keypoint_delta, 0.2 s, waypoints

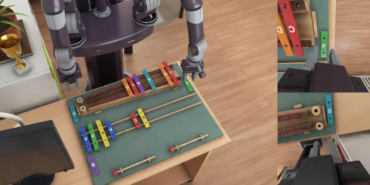R -285 1070 756, 0 100 -1, -92 0 -39, 26. L 260 1125 849, -1 100 0, 99 1 16, 36. Base. Camera 1189, 1 83 56, 100 -1 0

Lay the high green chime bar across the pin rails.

R500500500 L500506500500500508504501493 B500500500
